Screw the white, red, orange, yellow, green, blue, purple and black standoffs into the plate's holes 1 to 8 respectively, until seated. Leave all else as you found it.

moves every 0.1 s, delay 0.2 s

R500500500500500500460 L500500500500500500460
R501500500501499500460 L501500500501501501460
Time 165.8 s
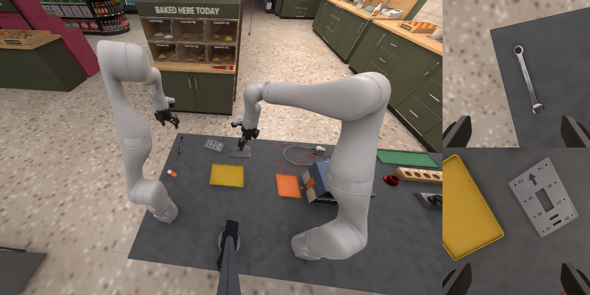C552 R535662382499600501555500583085e576548322 L421665418503600502595497470085e438544353

R502501501503499499460 L502500500502502502460
R504501501506498499460 L504499500504504503460
R506502500509496498460 L506499499507505505466
R509502502512494497471 L509500499510507507500
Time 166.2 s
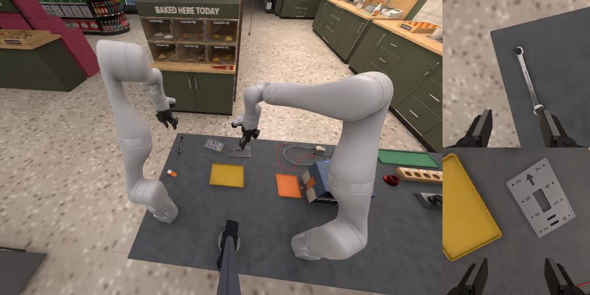C552 R536662382499600504554497584048e576548321 L421665419501600504595500467039e439543352

R510503502514493496500 L510500498511509510500
R513505503516493496500 L511499498512511511500
R513505503517492496500 L514499498514512511500
R514505502516492497500 L515499497514511511500
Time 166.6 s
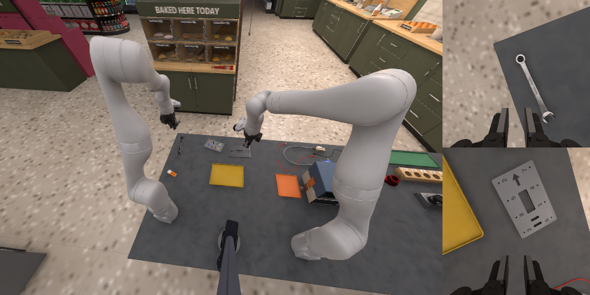C552 R540664383503597522546479587016e576543313 L425665418491598518589516457016e443539343

R513506502515492498500 L517500496514512509500
R513507502513493500500 L517501496513512506500
R512507501510493502500 L518503495511512504500
R513508501508494503500 L518504494510512501500
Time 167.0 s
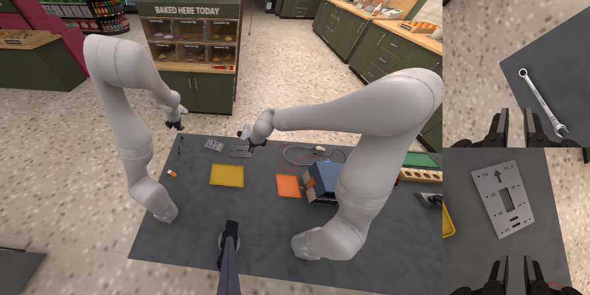C552 R546667384502590544534458584016e574539303 L432665417483590540576538448016e449536332

R512510501506494505500 L516506493508511498500
R511510501504495507500 L514505494506509495500
R511509501502495509500 L512505494505507494500
R511510501500495510500 L510505495503507493500
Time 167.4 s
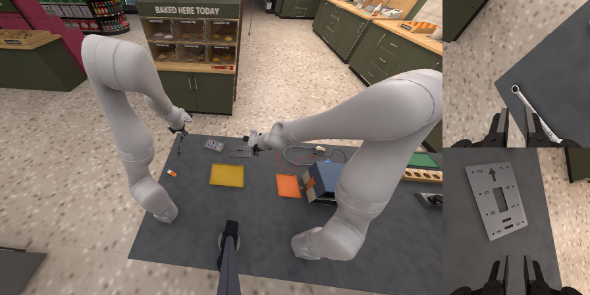C552 R551671385492584553530451582016e572538300 L440667414491584554567545441016e452535327

R511510502499496511500 L509505495502506493500
R509510501498497511500 L508504495501505492500
R508509501498497512500 L508505494500505492500
R508510500497496513500 L507506495500506492500
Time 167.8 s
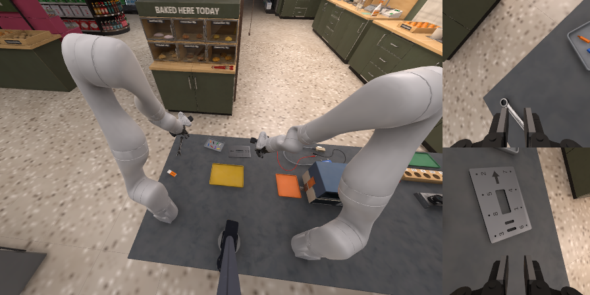C552 R556675386476582552531456584016e580539307 L444669412505581558565542437016e442534329

R509510501496496514500 L507508495500506491500
R508510502495496515500e547516527 L507509494500506490500
R508511501494496517500e550520528 L508510492499506489500
R509511502493496518500e547525529 L509511491498507488500
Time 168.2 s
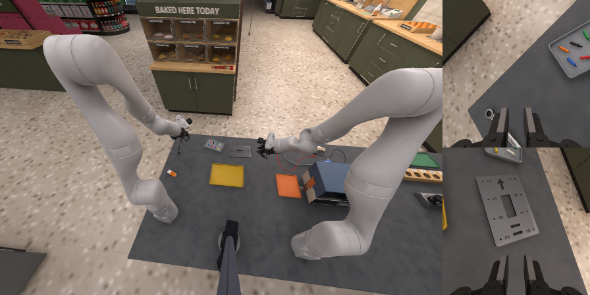C552 R559679386458578546534467588016e595543317 L448671410519579558564534432016e431535333

R510511502493496518500 L510514490498508486500
R509511502493496518500 L511517488498509485500
R509511501493497516500 L512519486497510484500
R508509501494497514500 L513520485497511483500
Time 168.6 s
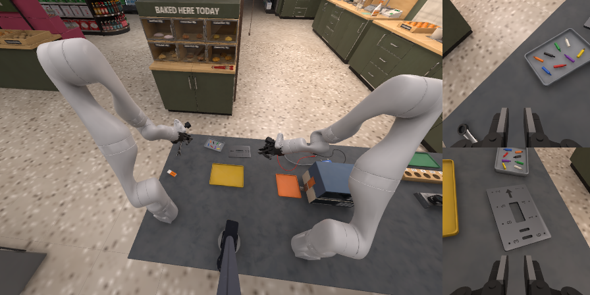C552 R562683386437569536536485592016e614553329 L452676406540575553562521424016e416540341

R505506502496498510500 L511519486498510485500
R503505501498499507500 L509516488498508488500
R501502501499499504500 L506512491498506491500
L504509494499504494500
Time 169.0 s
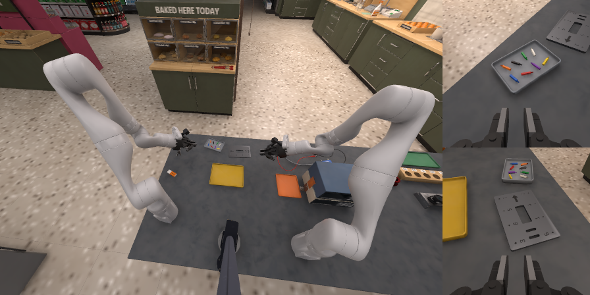C552 R565686387424559528534499594016e626564338 L458684399563565543552505415016e396553355

L502505497499502497500
hold
hold
hold
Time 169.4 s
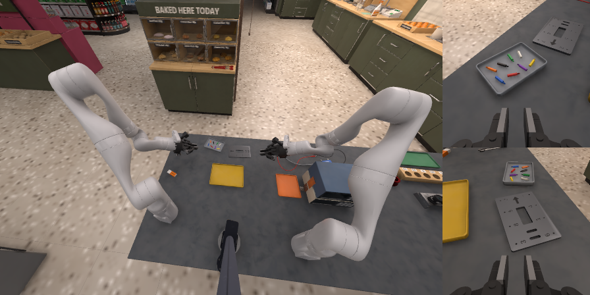C552 R565687387423557527533500594016e628567339 L460687397570560538548500412016e387562361

L503501502499499501497
L507501504497497501500
L514500505494494501500
L518501507493492502500
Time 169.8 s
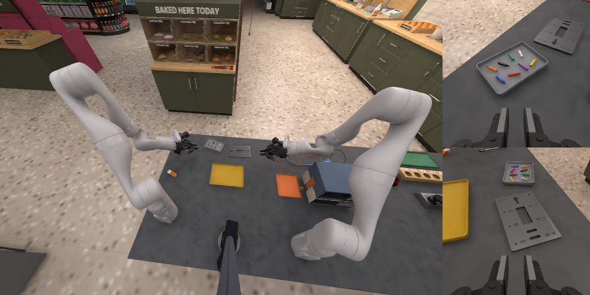C552 R565687387423557527533500594016e628567339 L461687398569561538549499413013e388562361

L521502508493491502500
L523502509494491502500
L525503509496492501500
L525504510498493499500
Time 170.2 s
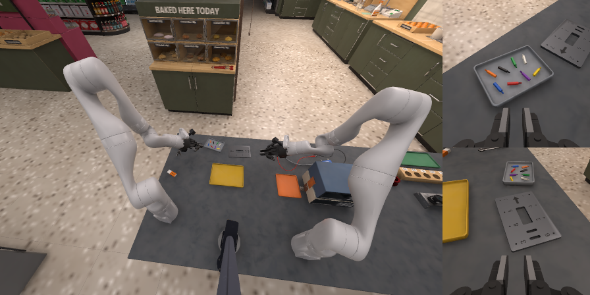C552 R565687387423557527533500594016e628567339 L469688401563567540560491420013e398559364

L526506512501493499500
L528507513503494499500
L528509513505495499500
L528510515507496499500
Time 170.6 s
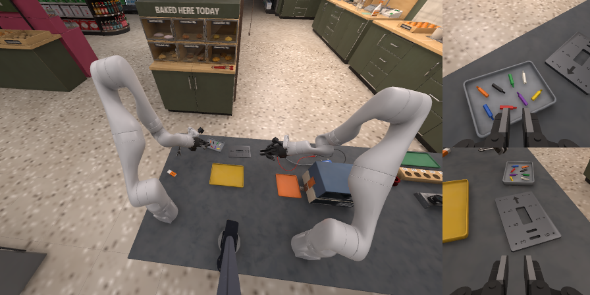C552 R565687387423557527533500594016e628567339 L481690406560567544567489427013e413560371

L528510514508496501500
L525510513508496502500
L519508510507497501500
L511506507505497501500
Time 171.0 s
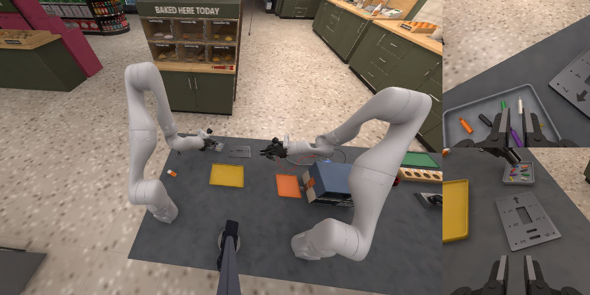C552 R565687387423557527533500594016e628567339 L493694412557562554571495430013e431568382

L506503503
hold
hold
L501499500
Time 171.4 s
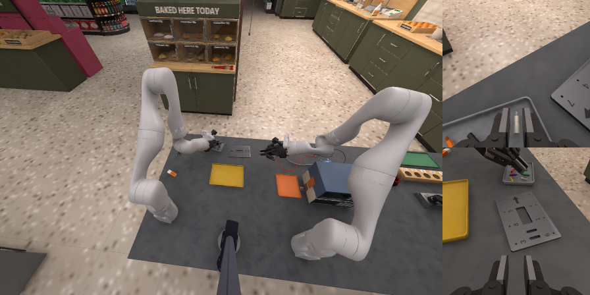C552 R565687387423557527533500594016e628567339 L497697415554560559573500432013e442574386

L500499500500500500497
hold
L500501500
L501504500
L501508500
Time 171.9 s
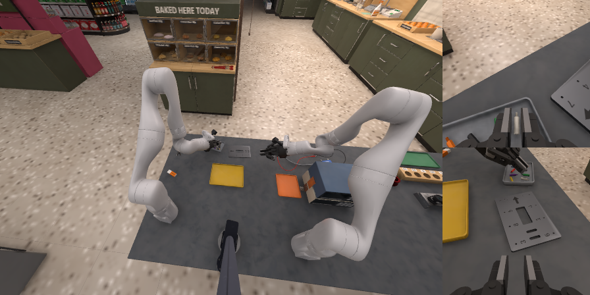C552 R565687387423557527533500594016e628567339 L497697415555559559573500432009e442573386

L500509500
L500509500500499499500
L501507500
L501505500
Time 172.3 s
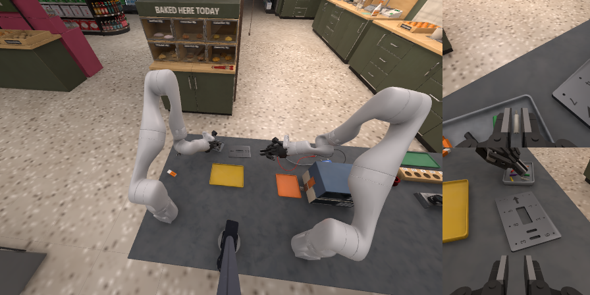C552 R565687387423557527533500594016e628567339 L498699415555560559573500432009e443577388

L500502500
L499501500
hold
L500500500500500500491
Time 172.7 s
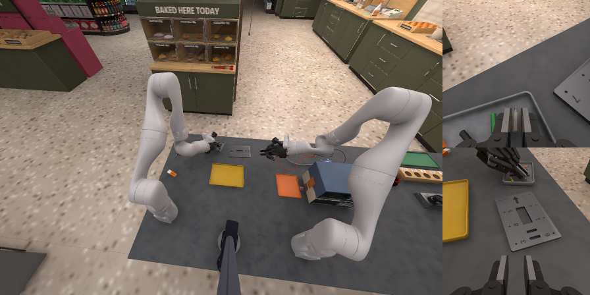C552 R565687387423557527533500594016e628567339 L498701415555559560574500433009e444580390

L500500500
hold
hold
hold
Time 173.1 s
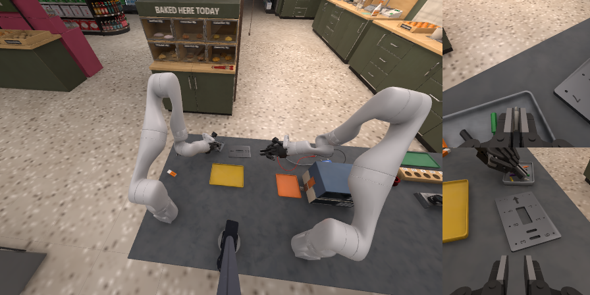C552 R565687387423557527533500594016e628567339 L498702415555559560574500433005e444580391

hold
L500500500500500500509
hold
hold
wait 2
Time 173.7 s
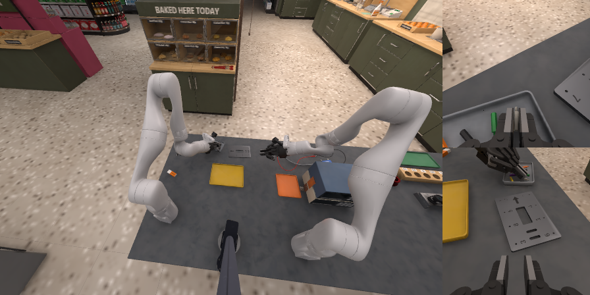C552 R565687387423557527533500594016e628567339 L498702415555559560574500433005e444580391

hold
L500497500
L500493500
L501488500498498499500
R500500500500500500518 L503486500495496498500
R497500501500502499500 L507487500490492495500
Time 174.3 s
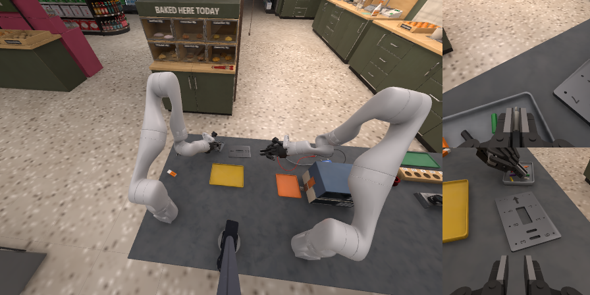C552 R565687387423557527533500594016e628567339 L498700415555559560574500433006e443579390

R494499502499505498500 L511490500484487492500
R489498503499508498500 L513493500480483491500
R488499504499511497500 L515494499478481490500
R487500503499511497500 L516494498477479489500
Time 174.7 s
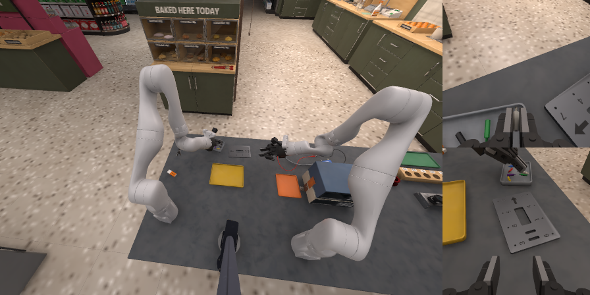C552 R564687387424558529537500593034e626565339 L501695415552563557581484444006e442569383

R488500503499511498500 L516494499476478489500
R489500503499511498500 L517495499476477488500
R489501503499510498500 L517496499475475488500
R490501503500509499500 L517496499475474488500
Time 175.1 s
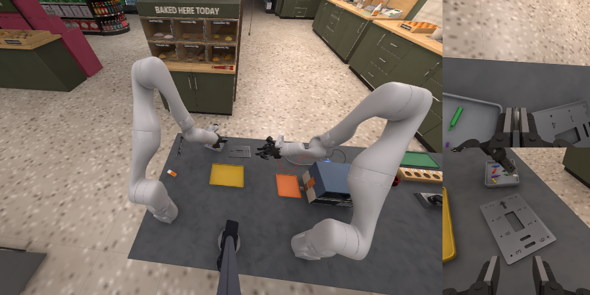C552 R558687389432561540551500586034e621562337 L507693415547573549588456483006e441561375

R490502503500509499500 L518496498474474488500
R490502504500510499500 L518498498474474489500
R489502503501510499500 L518499499474474489500
R490503503501510500500 L518500498474474489500
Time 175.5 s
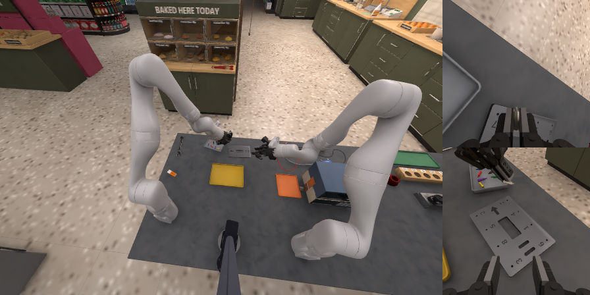C552 R554687390439563549563500578034e613560338 L515691414544582537574443537006e442558372

R489504504501510500500 L519500498473475489500
R489506504501511500500 L520501497473476489500
R487505504502511501500 L520502497474477489500
R488506504502511501500 L519505497475479490500
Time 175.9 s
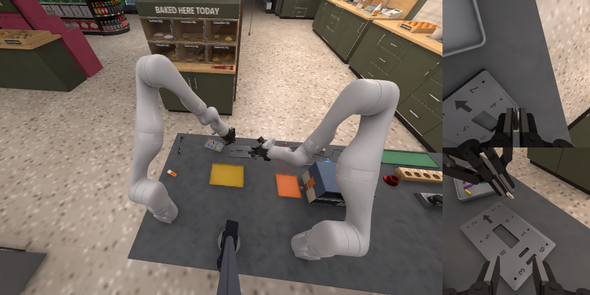C552 R549689392448563558574500567034e600561340 L524691413547585521540458581006e450557370

R488507504503512501500 L517506498477482491500
R487507503503512501500 L513510498483487493500
R487507503503511501500 L508512499489492496500
R490505504503508501500 L503512499494496498500
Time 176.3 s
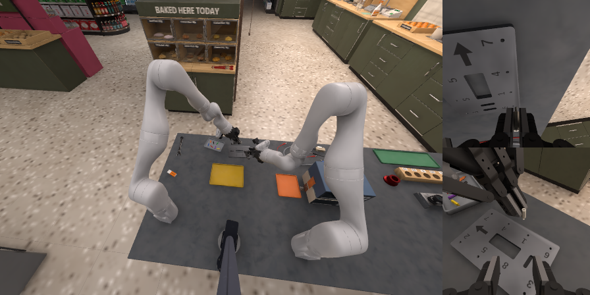C552 R544691394457560567584500554034e585565344 L532692412556583506505490599006e456562374

R493505502502506501500 L500509500
L500505500
hold
hold
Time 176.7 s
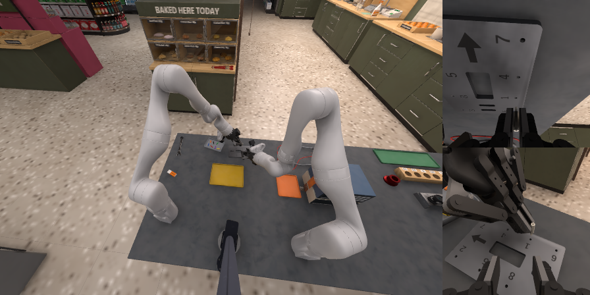C552 R540694395465557574590499543034e572570346 L534697412559581502497500600006e456567379

hold
R499500500 L500501500500500500490
L500503500
L500504500
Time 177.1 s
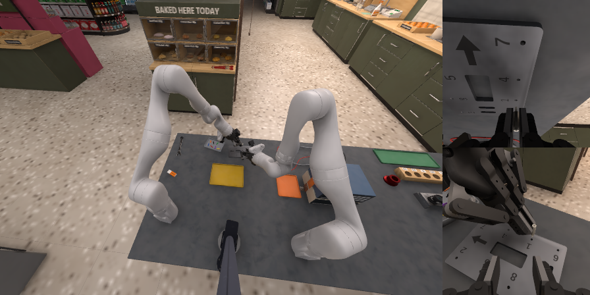C552 R539694395466557575591499542034e571571346 L534698412559581502497500600006e456568379

L500502500
L500501500
L500502500
L500504500
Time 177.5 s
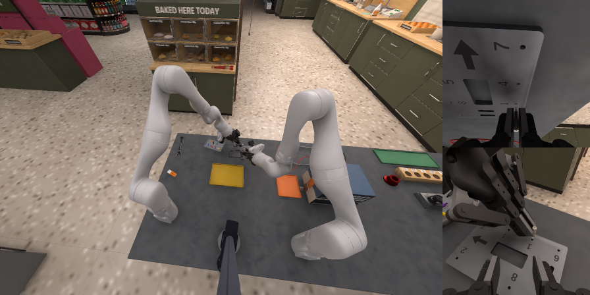C552 R539694395466557575591499542034e571571346 L534699412559581502497500600005e456569380

L500504500
hold
hold
L500501500500500500510
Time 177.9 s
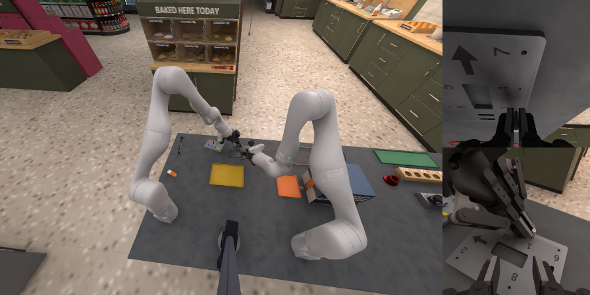C552 R539694395466557575591499542034e571571346 L534700412559581502497500600005e456570381

L500501500500500500508
hold
hold
hold
R500503500 L501499500501502502500
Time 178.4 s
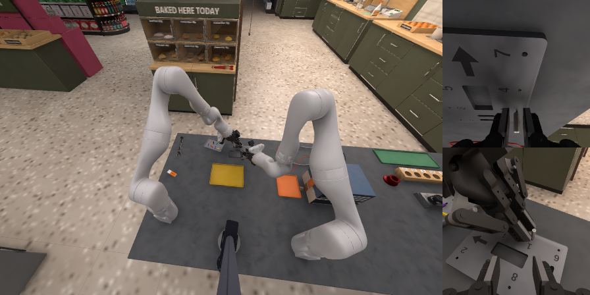C552 R539694395466557575591499542034e571571346 L534700412559581502497500600014e456570381

R501506500 L501499501501505505500
R501511500500500501500 L503498501500508509500
R501514501 L503500500500510513500
R500515499 L505499500502513516500
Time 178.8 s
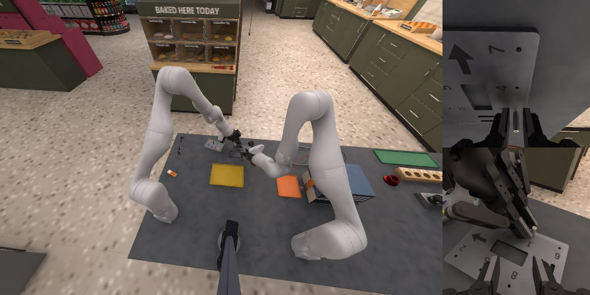C552 R539696395465557575591500542034e571572347 L535700412555584499502500600014e460569379

R500512499 L504500501503514517500
R501510498 L504501500504514518500
R501507499 L504502499505515519500
R501508498 L505501498506516518500
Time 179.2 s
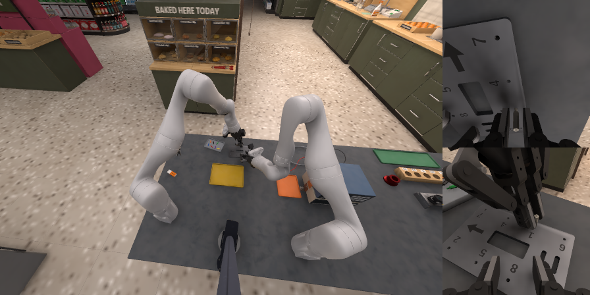C552 R539701394465556575591500542034e570579352 L536700412533594493521499598014e479569370

R502511498 L504501499507514517500
R502512497 L503502499506511514500
R502513497 L503502498504509510486
L500501501502505506500
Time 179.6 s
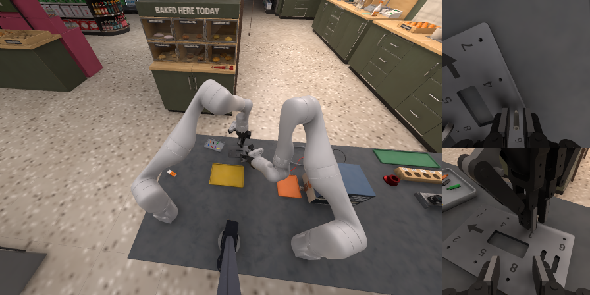C552 R539701394465555576591500542034e569581353 L538700412508600498542499591014e496574361

L501501499
hold
L500501500500501500500
L500501500500510500500
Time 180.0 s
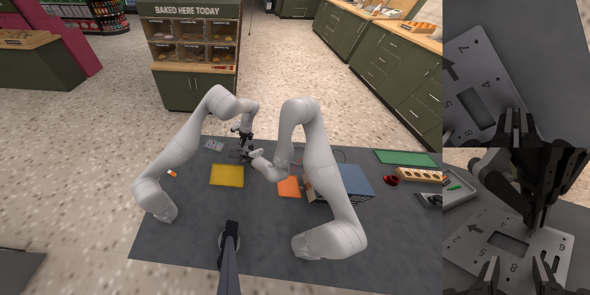C552 R540701394465554576591500542034e569582354 L538700412500600500547500588004e502577357

L500501500500518500500
L500501500500522500500
L500501500500523500500
L500501500500522499500
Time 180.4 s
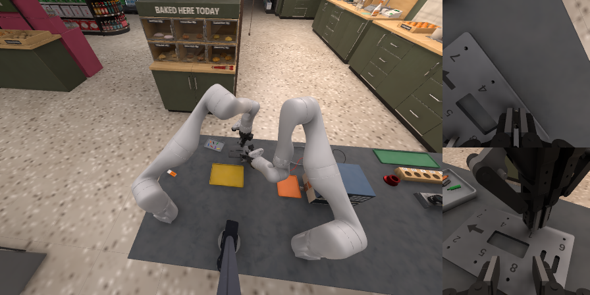C552 R539701394465554576591500542034e569582354 L538700412500600500563500577004e501577358

L500501500500522499500
L500501500500522500500
L500501500500522500500
L500501500500522500500
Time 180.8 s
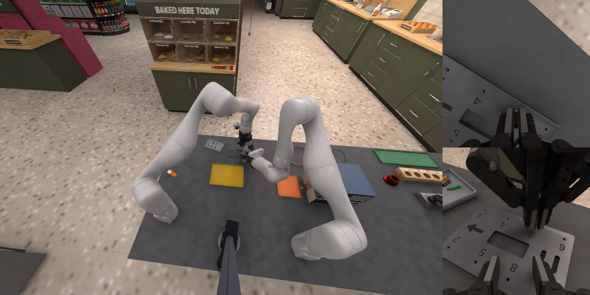C552 R539701394464554576591500542034e569582354 L538700412500600500586500551004e498576360

L500501500500522500500
L500501500500522500500
L500501500500522499500
L500501500500522499500
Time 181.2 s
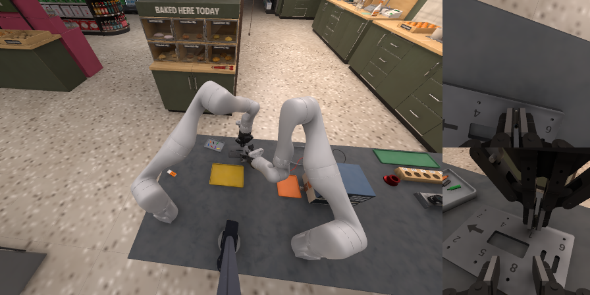C552 R540701394465554576591500542034e569582354 L538700412499600500598500519004e496576363

L501501500500522500500
L501501500500523500500
L501501500500523500500
L501501500500522499500
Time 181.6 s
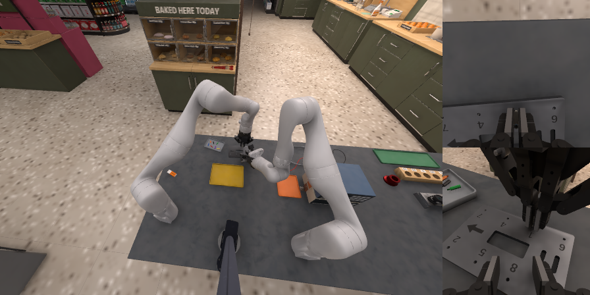C552 R539701394464554576591500542034e569582354 L538700412499600500599501484004e493576365

L501501500500520499510
L501501500500512500505
L501501500500504500500
hold
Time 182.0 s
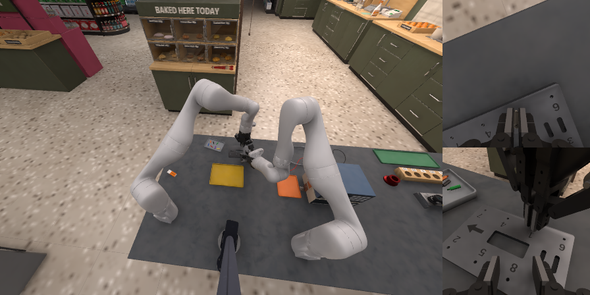C552 R540701394464554576591500542034e569582354 L538700412500600500589500454008e491576367

hold
hold
hold
L500501502500499500500
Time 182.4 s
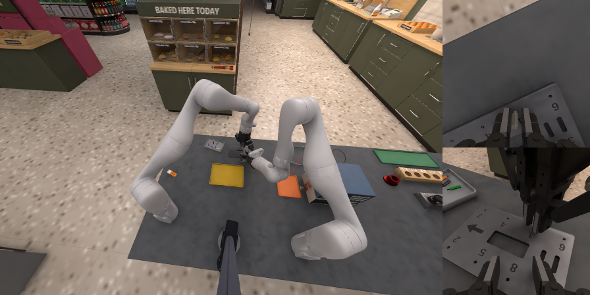C552 R540701394464554576591500542034e569582354 L538701412500600500588500452011e491576368

L500502503500497500500
L500503504500497500500
L501502504500497500500
L499501506500497500500
L497501504500497500500
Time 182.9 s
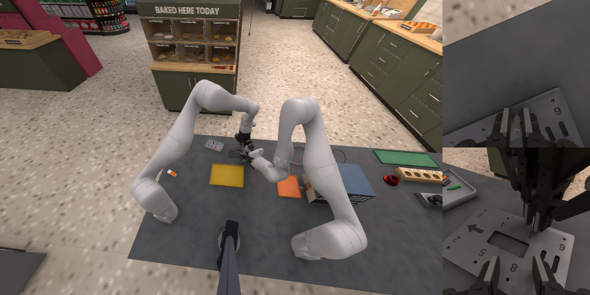C552 R540701394464554576591500542034e569582354 L538701413500600500589500455011e491577368

L493501494500497500500
L490500485500497500500
L496501485500497500500
L505501493500497501500
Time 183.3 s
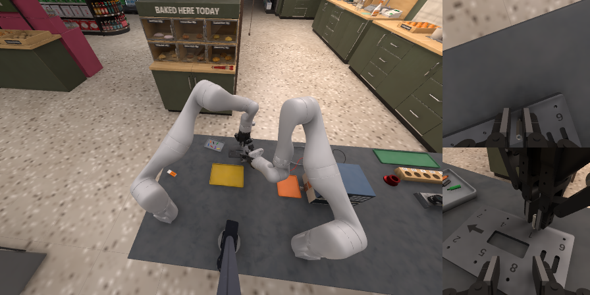C552 R539701394464554576591500542034e569582354 L538701413500600500591500459012e491577368

L511500506500497500500
L510499516500497500500
L502499515500497500500
L494500506500498500500
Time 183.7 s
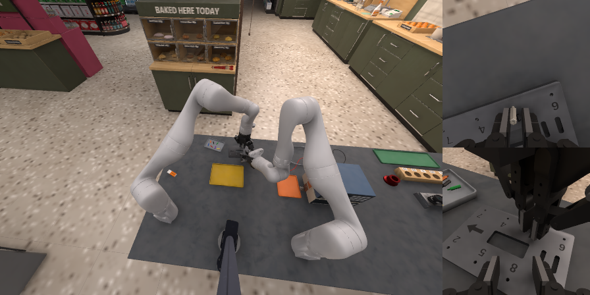C552 R539701395464554576591500542034e569582354 L538702411500600501593500464011e492576366

L490501494500497499500
L491501483500497499500
L497501484500497501500
L506501493500497501500
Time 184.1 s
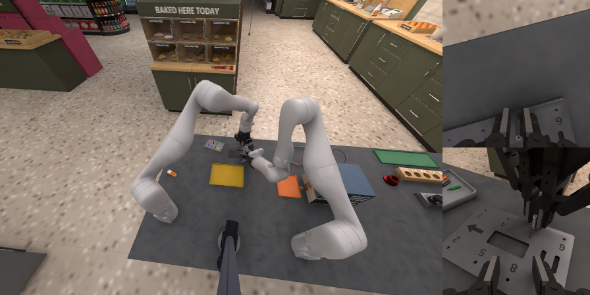C552 R539701395464554576591500542034e569582354 L538701413501600500595500468011e491577367

L510500507500497500500
L507500518500497500500
L500499514499497500500
L493500506500498500500
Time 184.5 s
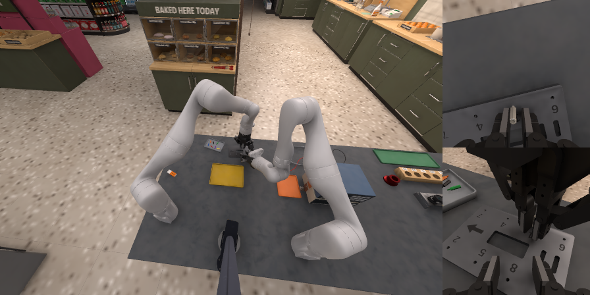C552 R539701395464554576591500542034e569582354 L538702411500600501596500472011e493576366

L491501493500497500500
L493501482500497500500
L499501484500497500500
L506501494500497501500
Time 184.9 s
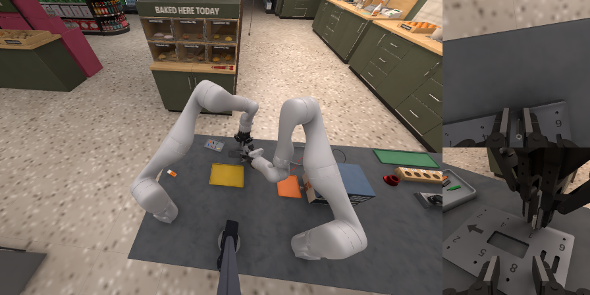C552 R539701395464554576591500542034e569582354 L537701413500600500597500477012e492577367

L509500508500498501500
L506500517500498500500
L499499515500497499500
L493499506500497500500
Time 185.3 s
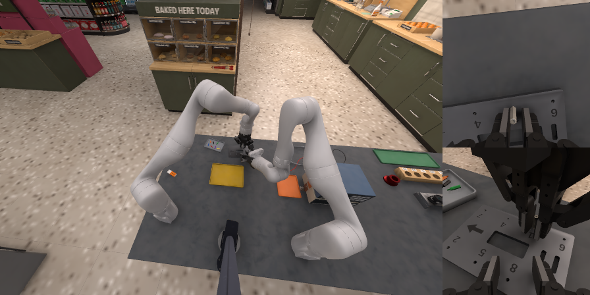C552 R539701395464554576591500542034e569582354 L538702411500600501598501481012e493576365

L491501492500497500500
L495501482500497500500
L500501484499497501500
L506501494499497501500
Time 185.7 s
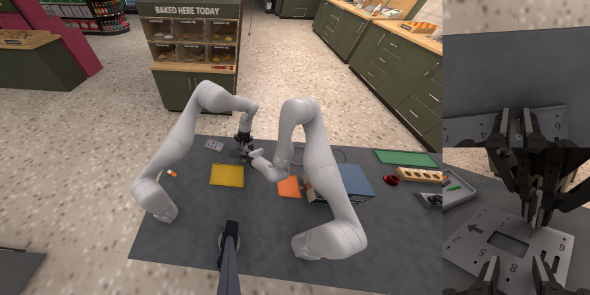C552 R539701395464554576591500542034e569582354 L537701413501600501599500485012e492576366

L508500509500497500500
L505500517500498500500
L498500516500497499500
L492500505500497499500
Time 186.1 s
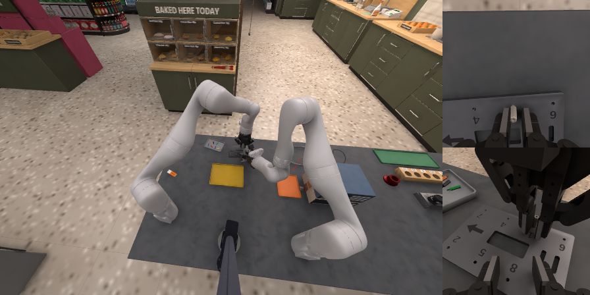C552 R539701395464554576591500542034e569582354 L539701411499600500600501490011e494576364

L492501491500497500500
L496500481500497500500
L502501484500497501500
L507501495500497501500
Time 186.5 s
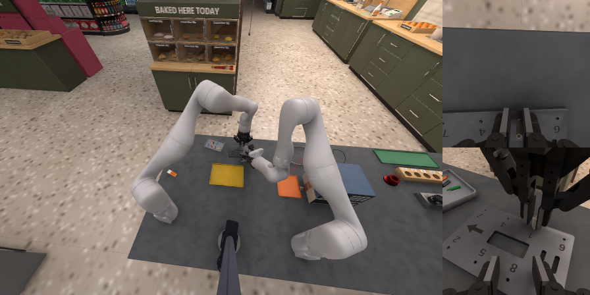C552 R539701395464554576591500542034e569582354 L537701413501600500600499494012e493576366

L507501509500497500500
L502499519500497500500
L497499515500497500500
L492500504500497500500
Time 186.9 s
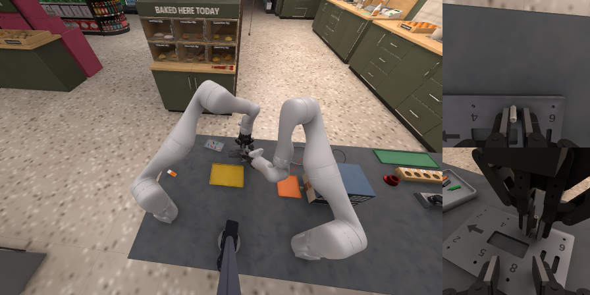C552 R539701395464554576591500542034e569582354 L539702411500600501600500499011e495576364

L493501490500498500500
L498500482500498500500
L503501484499497500500
L507501495499497500500
